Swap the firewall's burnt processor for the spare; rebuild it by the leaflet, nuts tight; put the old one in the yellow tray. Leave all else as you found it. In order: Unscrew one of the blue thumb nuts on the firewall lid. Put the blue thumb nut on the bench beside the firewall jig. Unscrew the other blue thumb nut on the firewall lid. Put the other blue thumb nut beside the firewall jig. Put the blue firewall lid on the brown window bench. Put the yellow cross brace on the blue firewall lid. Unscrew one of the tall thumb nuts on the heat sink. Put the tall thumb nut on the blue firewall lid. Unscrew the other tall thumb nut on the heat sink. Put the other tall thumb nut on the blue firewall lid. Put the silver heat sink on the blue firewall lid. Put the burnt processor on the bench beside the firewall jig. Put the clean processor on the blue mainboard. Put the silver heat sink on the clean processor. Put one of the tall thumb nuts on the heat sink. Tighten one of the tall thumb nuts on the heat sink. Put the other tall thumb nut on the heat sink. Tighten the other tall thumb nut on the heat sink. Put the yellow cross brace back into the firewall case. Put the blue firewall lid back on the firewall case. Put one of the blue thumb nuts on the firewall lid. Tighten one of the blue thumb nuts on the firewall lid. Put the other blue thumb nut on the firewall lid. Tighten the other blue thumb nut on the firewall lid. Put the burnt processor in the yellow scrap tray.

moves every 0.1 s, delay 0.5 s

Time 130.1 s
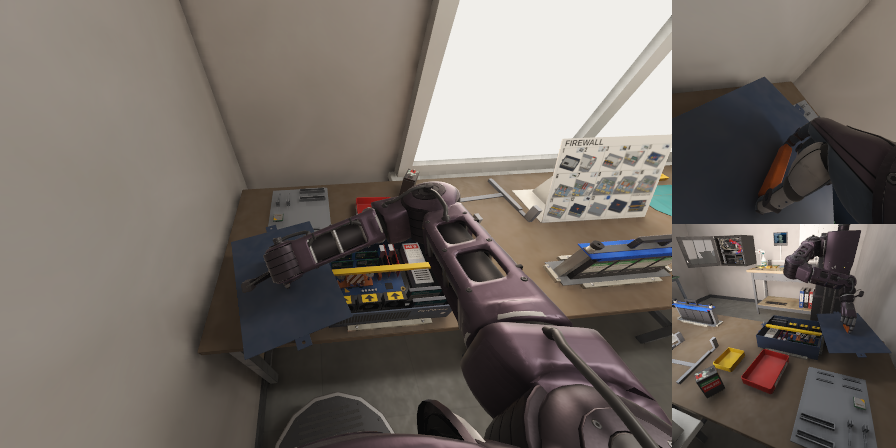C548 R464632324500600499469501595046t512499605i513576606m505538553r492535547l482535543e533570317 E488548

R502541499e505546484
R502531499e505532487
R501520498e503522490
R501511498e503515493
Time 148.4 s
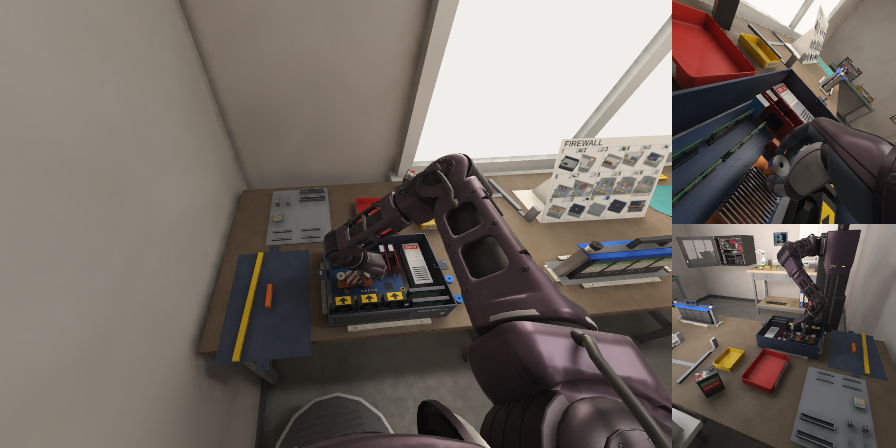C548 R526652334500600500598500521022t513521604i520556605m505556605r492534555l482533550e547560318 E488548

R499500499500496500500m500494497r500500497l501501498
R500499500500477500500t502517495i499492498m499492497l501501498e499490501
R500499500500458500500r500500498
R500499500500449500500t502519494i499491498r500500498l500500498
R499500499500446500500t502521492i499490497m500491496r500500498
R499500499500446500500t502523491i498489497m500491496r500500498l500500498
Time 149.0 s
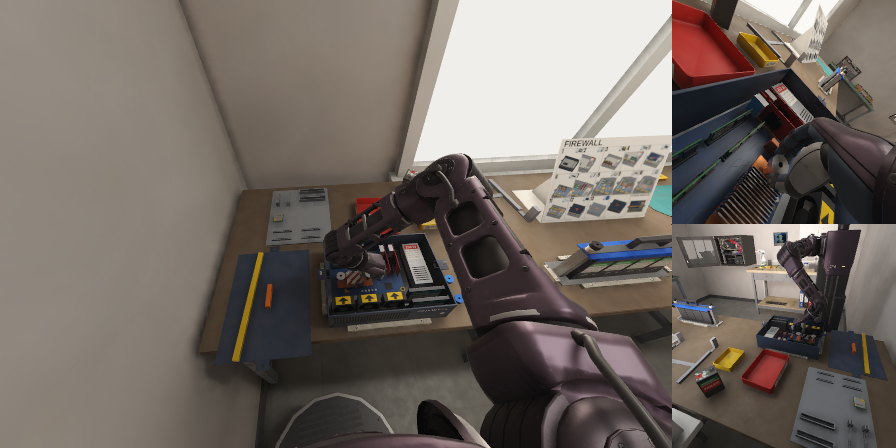C548 R526652334500600500598500522018t513524604i520555605m505554605r492533554l482533548e547559318 E488548

R499500499500447500500t502523491r500500498
R498500499500446501500m500490496r500501498l500501498
R498500499500446501500i499488496
R499500499500446500500
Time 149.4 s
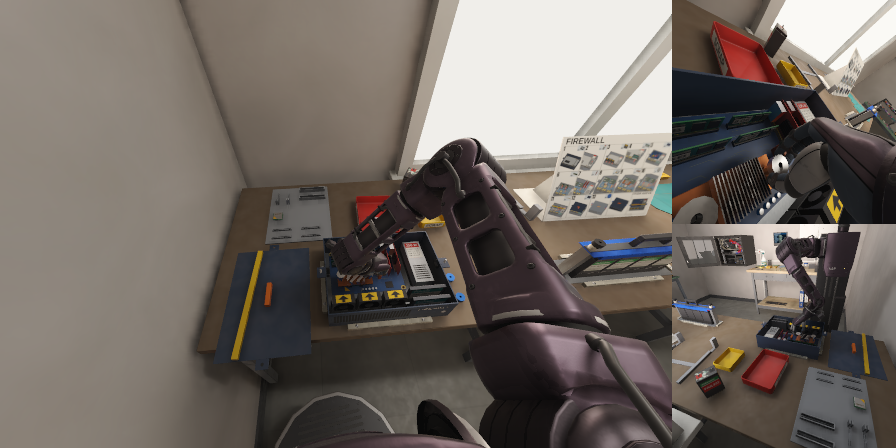C548 R526650335500600499569501573017t513524604i520554605m504553605r492534551l482533546e552552318 E488548

R499500499500446500500
R499500498500446500500r500501499l500501500
R498500498500450501500
R498499499500468501500
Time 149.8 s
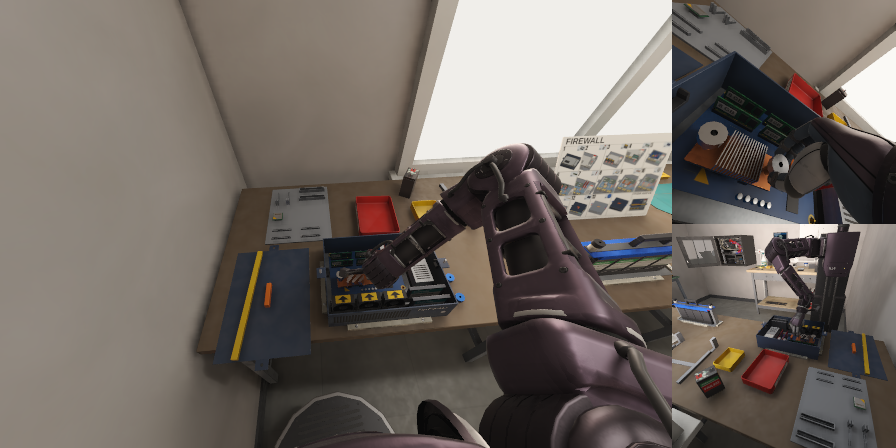C548 R526650335500600499497501600017t513525604i519555605m505553605r492534548l482534544e572554312 E488548

R499499499500488501500
hold
hold
Rt501517494i498491497m500492497r500501499
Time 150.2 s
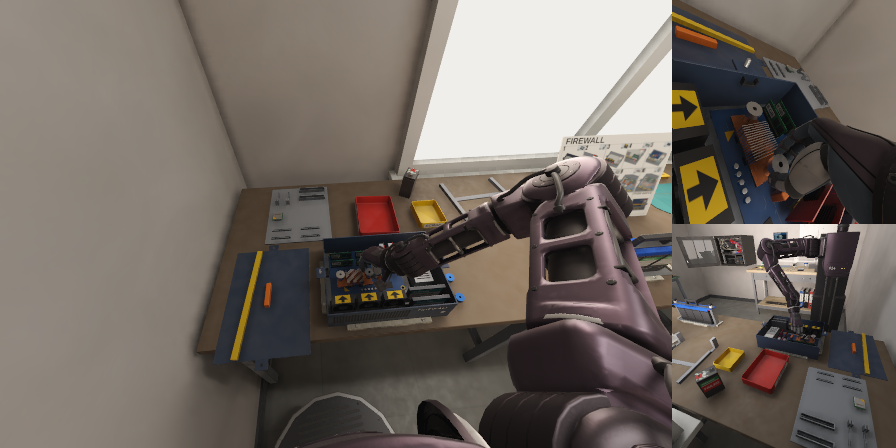C548 R526650335501600500428501569017t513525604i520555605m505553605r492535548l482535543e582553306 E488548

Rt500506498i499497499m500497499r500501500
Rt500499500i500501500m500501500r500499500
R498500499500504500500t500497500i501503500m500503500r500499500e504504498
R498500499500523500500t500496500i501505500m500504500e514517489
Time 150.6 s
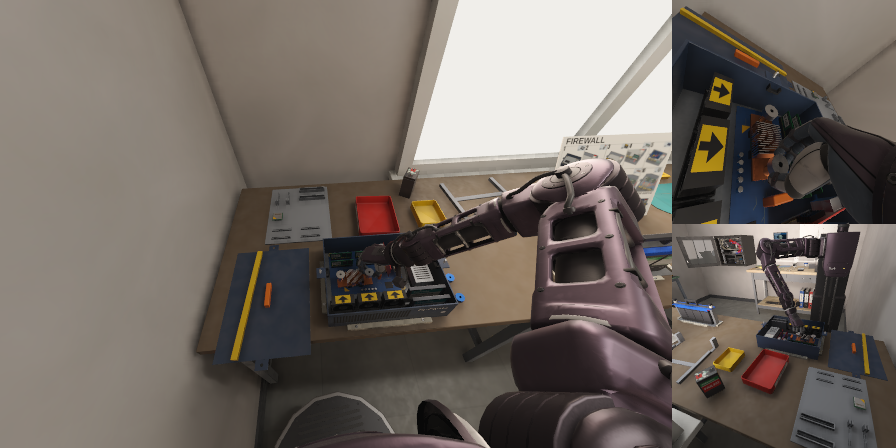C548 R526650335500600500416500554017t513524604i520554605m505553605r492535547l482535543e583554305 E488548

R498499499500543500500i500503500e521536481
R500499498500553499500m500502500e515542483
R502500498500556499500m500501500r500500501l500500501
R500499500500556500500m500501500l500499503e481524509
R498500500501556500500m500501500r500499505
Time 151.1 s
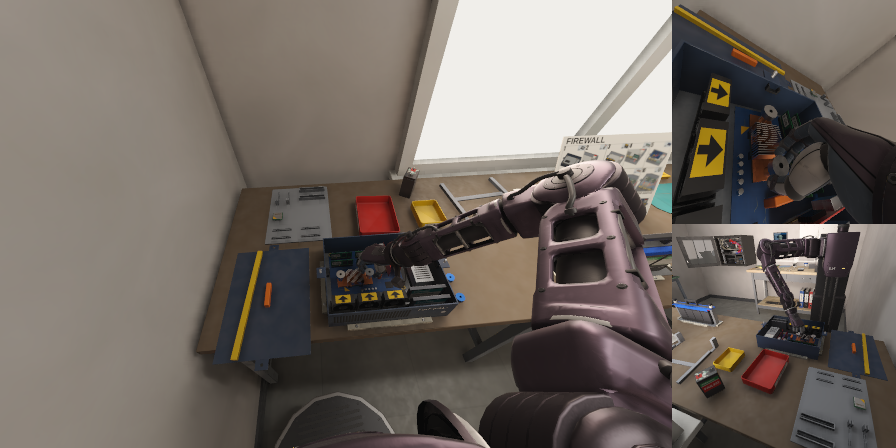C549 R525650335499600500424499565025t512519604i521558605m505556605r492535547l482535543e585556303 E488548

R496500499500550499500r500499504l501498504e459499527
R497501499500543499500e446473536
R500499502501542499500i499500500r500500502l500500501e438460535
R501498502501548499500m501500500l500500501e438465526
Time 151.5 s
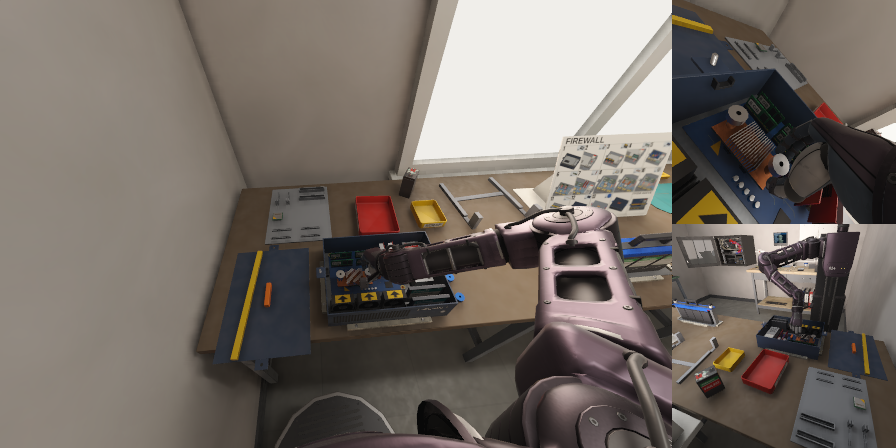C548 R526650335500600499493501600027t512519604i520559605m505558605r492535548l482535544e585571301 E488548

R500497502501554499500r500500502l500500501e447478516
R499497501501556499500t503499501e457488509
R499498501500550499500l500500501e472496504
R499499500500529499500r500500501
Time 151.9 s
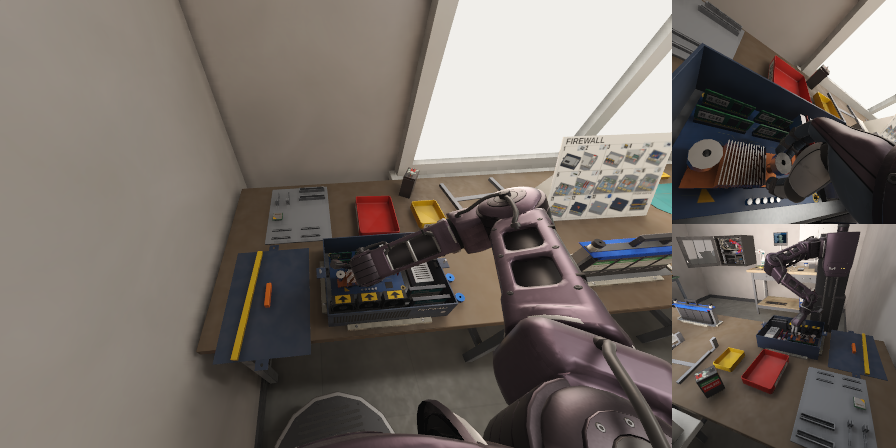C548 R526650334499600499556502583028t511519604i520559605m505560605r492534552l482533548e565564313 E488548

R499499500500510499500
hold
hold
R499499500501499500500t500506500i500496500m500495500r500500501
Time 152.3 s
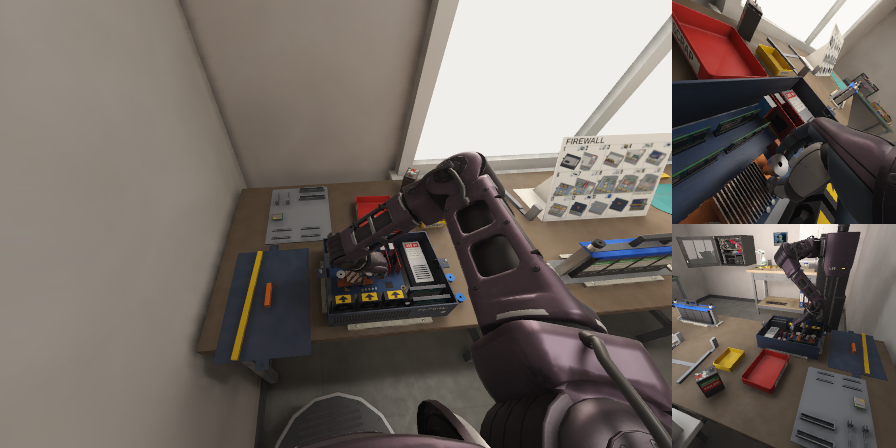C548 R526650334500600500598501521028t512519604i519559605m506560605r492534554l482533549e549559318 E488548

hold
R500500499t500506500i500496500m500495500e498496500
Rt500500499i500495500m500499500e494494501
R500500499500499500500t500502499i500499500
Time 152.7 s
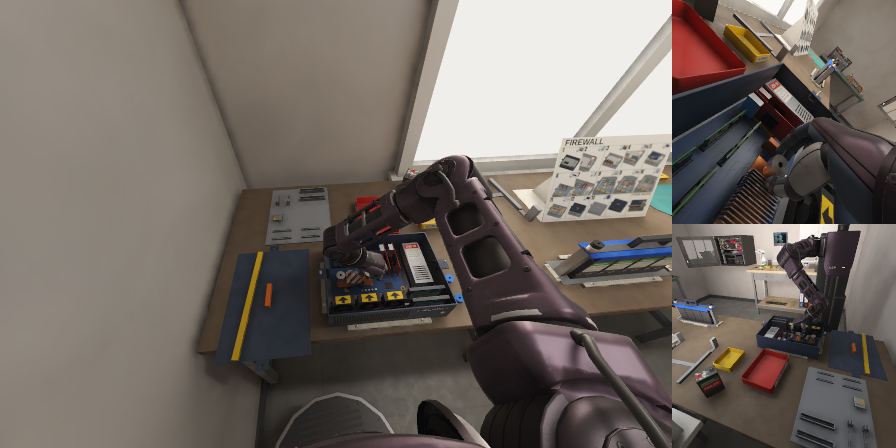C548 R526651334500600499599500512028t513519605i519559605m506560605r492534555l482533549e547560318 E488548

R499499499500495500500t500508498i500498499m499497499r500500499
R499499499500477500500t501514497i499496499m499494498r500500497l501500498
R500499499500457500500
R500499499500446500500i500495499r500500497
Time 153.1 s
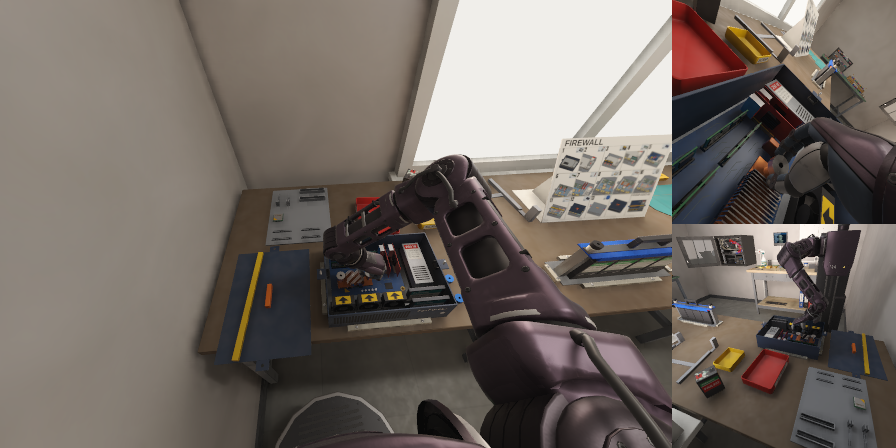C548 R526651335500600500599500513021t513522605i520555605m506556606r492534556l482533549e546559318 E488548

R500500499500445500500t500513496i500494498m500495498l500500498
R499500499500444500500t500515496m500494498r500500498
R499499499500445500500t500516496i499493498r500500498l500500498
R499500499500445501500r500500498
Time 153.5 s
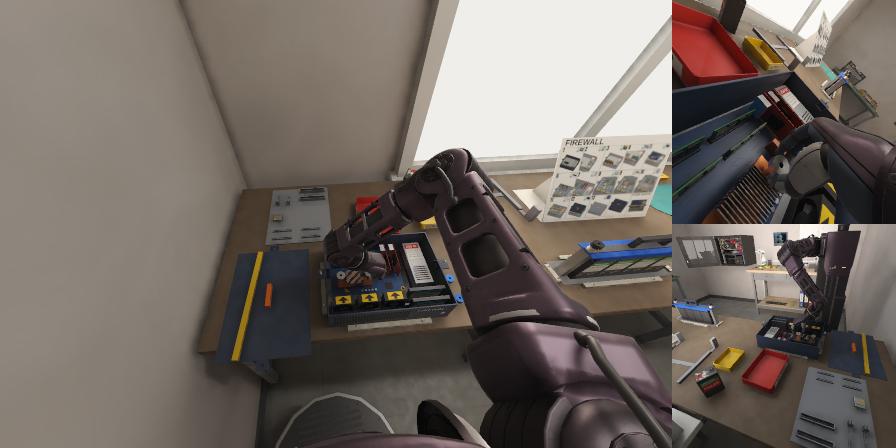C548 R526651335500600500590500544019t513523605i519555605m505554605r492534553l482533548e547556318 E488548

R499500499500445501500r500500498l500501498e587535459
R499499499500444500500t500515495m500493497r499500498e580537454
R503499501501444500500t504513496r499501498l500501498e550516465
R500500500500444501500e523496483
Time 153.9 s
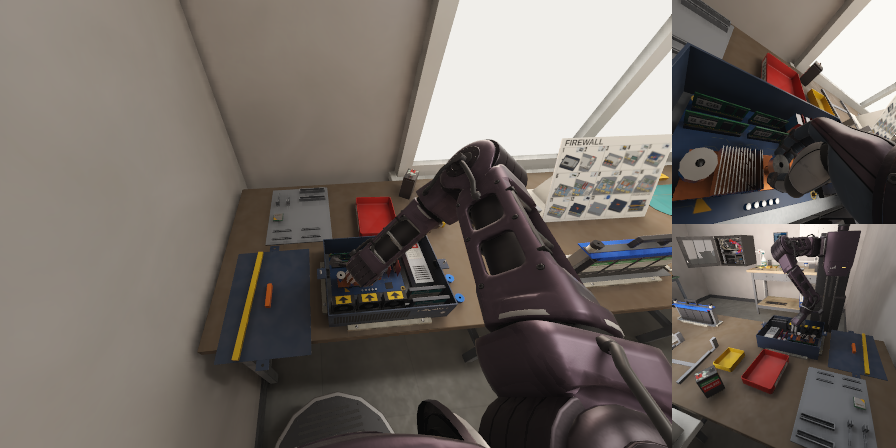C548 R526651334500600499530501595018t513524605i520555605m505554605r492534551l482533546e560554316 E488548

R499500500500448501500
R498499500501467502500t499513496i498491497r500501499e493485507
hold
R499499500
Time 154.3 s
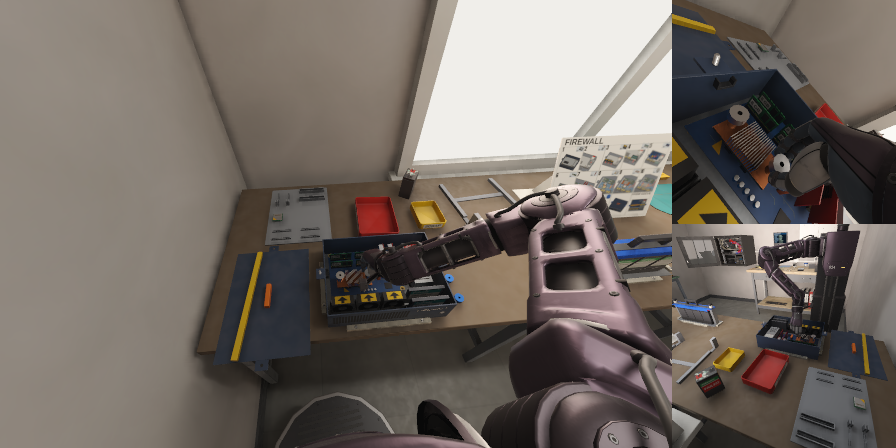C548 R525651334501600499452501588018t514525604i521556606m505555605r492534548l482534544e586563302 E488548

R499499500
Rt499511497i499494498m501495498r500501500
Rt500504499i500498499m500498499
R499499499500504500500t500499500i500501500m500501500r500499500
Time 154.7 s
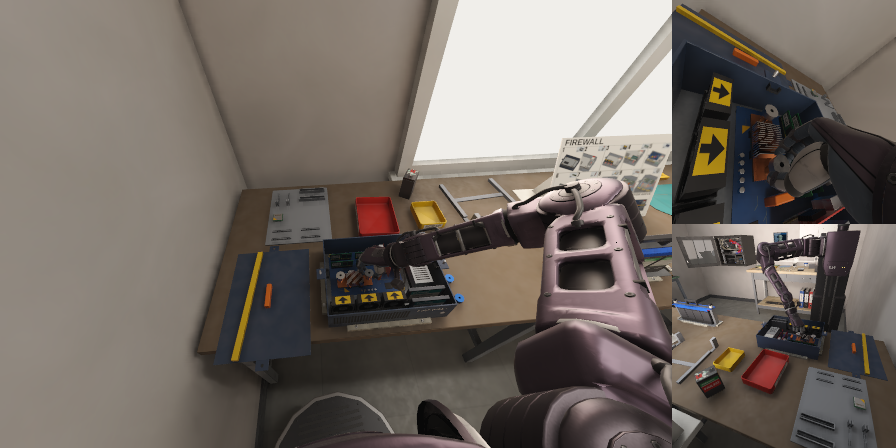C548 R526651334500600500416500554018t513524605i520555605m504555605r491535547l482535543e587559302 E488548

R498500499500521500500t500497500i500503500m500503500r500499500
R499500499500541500500t500497500i500504500m500504500
R501499499500552500500i500502500e507536486
R500499500501556500500t500498500
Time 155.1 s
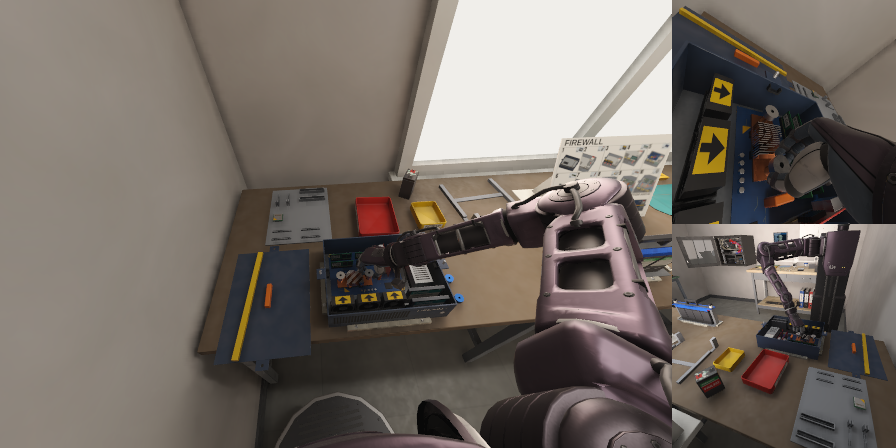C548 R526651335500600500416500555019t513524605i520556605m505555605r492536547l482535543e587559303 E488548

R498499501501557500500t500499500m500501500r500500502l500498502e479525510
R498499500500555499500r500499505l500499504
R498500498500545499500i500501500r500499504e467505522
R498501498500534500500m501500500l500500502e459476533
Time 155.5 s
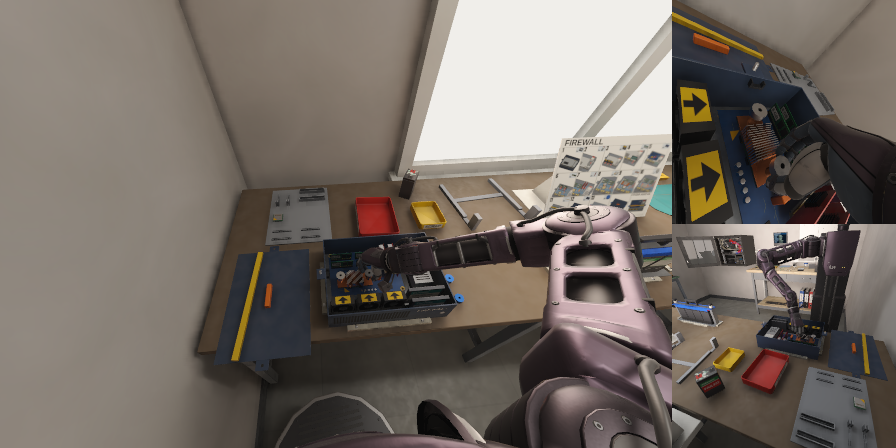C548 R526651334500600499452501587026t513520605i520559605m505559605r492535547l482535543e591570297 E488548

R499500500501528499500r500500502l500500501e456462535
R501498501500526498500l500500501e456464528
R501498500500532499500r500500502l500500501e453471522
R500499500500544499500r500500502l501500501e450475518
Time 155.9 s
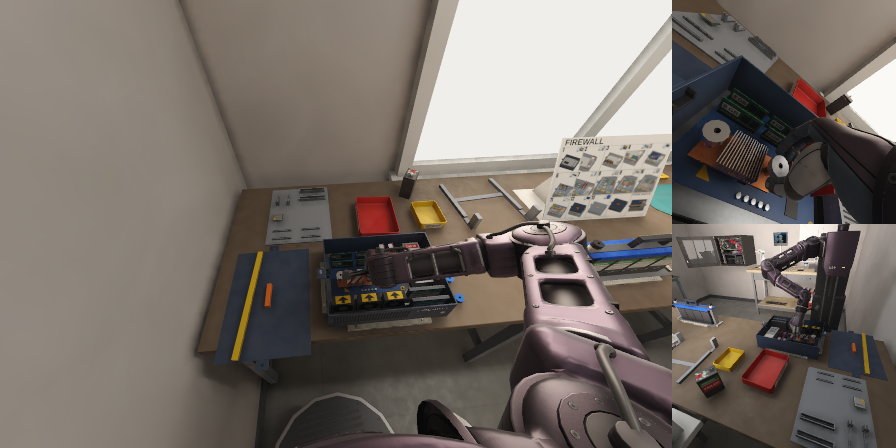C548 R526651334499600499525501597027t513519605i520559605m505560605r492534551l482533546e581577302 E488548

R500499500500553499500l501500501e452483513
R499498500500556499500l500500501e463492507
R499499500500544499500r500500501l500500501e477497503
R499499500500523500500l500500501
